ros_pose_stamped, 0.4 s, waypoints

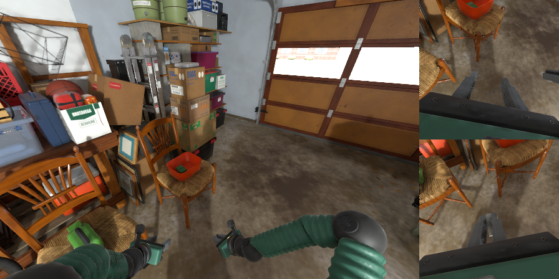R 516 -123 732, 58 33 -74, 50 -87 0, 13. L 501 123 827, 62 -25 -74, -38 -92 0, 54. Base. Head -10 30. Camera 120 -17 1526, 85 -15 -50, -17 -98 0
right_pose: {position: {x: 0.5156, y: -0.1229, z: 0.7321}, orientation: {x: -0.901, y: -0.242, z: -0.348, w: 0.092}}
right_gripper: {position: 0.0128}
left_pose: {position: {x: 0.5014, y: 0.1235, z: 0.8272}, orientation: {x: 0.915, y: -0.183, z: 0.352, w: 0.068}}
left_gripper: {position: 0.0536}
base: {forward: 0.0000, left: 0.0000, turn_left: 0.000}
head: {pan: -0.176, tilt: 0.525}

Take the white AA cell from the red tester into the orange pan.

right_pose: {position: {x: 0.5163, y: -0.1229, z: 0.7316}, orientation: {x: -0.902, y: -0.241, z: -0.345, w: 0.095}}
right_gripper: {position: 0.0000}
left_pose: {position: {x: 0.5020, y: 0.1242, z: 0.8267}, orientation: {x: 0.916, y: -0.183, z: 0.352, w: 0.068}}
base: {forward: 0.0327, left: -0.0135, turn_left: 0.023}
head: {pan: -0.177, tilt: 0.525}
